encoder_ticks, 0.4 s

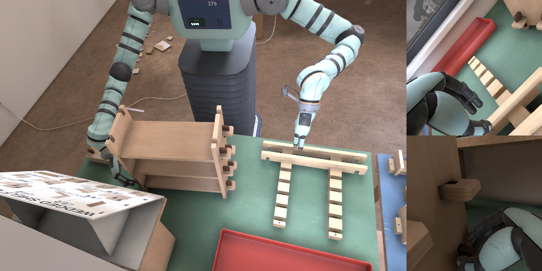R joints 48 27 -17 50 101 -56 14, 653 -163 865, -4 76 -65, 100 7 2, 21, tips 13 23 104, 18 58 105, 4 57 105. L joints 13 65 -8 116 72 -80 54, 459 371 916, -1 0 -100, -100 4 1, 20, tips 13 -23 105, 18 -56 105, 4 -55 105. Torso joints 265. Base. Camera 991 298 1692, -53 -26 -81, -23 96 -15
2595,2358,1854,2614,3194,1412,2204,21,13,23,104,18,58,105,4,57,105,2192,2791,1961,3368,2867,1136,2657,20,13,-23,105,18,-56,105,4,-55,105,265,0,0,2048

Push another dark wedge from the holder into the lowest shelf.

2583,2394,1858,2659,3207,1383,2245,20,13,23,104,18,55,105,3,56,105,2189,2792,1963,3371,2867,1136,2659,19,13,-23,104,18,-56,105,4,-55,105,265,0,0,2048
